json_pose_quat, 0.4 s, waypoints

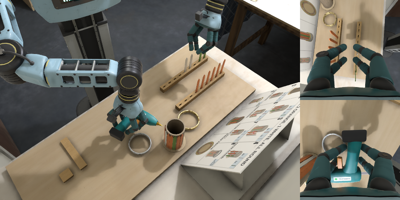R 507 -26 86, 8 -18 -98, -84 -55 3, 29, tips 19 -15 131, 19 31 131, -19 27 131, -19 -34 131. L 373 317 157, 26 -46 -85, -94 -34 -10, 13, tips 19 15 131, 19 -15 131, -19 -15 131, -19 15 131. Base. Camera 893 -106 777, -52 23 -82, 43 90 -3
{"right": {"position": [0.507, -0.026, 0.086], "rotation": [0.061, 0.876, -0.472, 0.077], "gripper": 0.029, "thumb": [0.019, -0.015, 0.131], "index": [0.019, 0.031, 0.131], "middle": [-0.019, 0.027, 0.131], "ring": [-0.019, -0.034, 0.131]}, "left": {"position": [0.373, 0.317, 0.157], "rotation": [0.115, 0.778, -0.564, 0.251], "gripper": 0.013, "thumb": [0.019, 0.015, 0.131], "index": [0.019, -0.015, 0.131], "middle": [-0.019, -0.015, 0.131], "ring": [-0.019, 0.015, 0.131]}, "base": [0.000, 0.000, 0.000]}

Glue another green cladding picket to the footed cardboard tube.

{"right": {"position": [0.515, -0.018, 0.086], "rotation": [0.057, 0.875, -0.474, 0.078], "gripper": 0.014, "thumb": [0.019, -0.010, 0.130], "index": [0.018, 0.024, 0.130], "middle": [-0.019, 0.020, 0.130], "ring": [-0.018, -0.029, 0.130]}, "left": {"position": [0.342, 0.353, 0.156], "rotation": [0.173, 0.760, -0.583, 0.227]}}
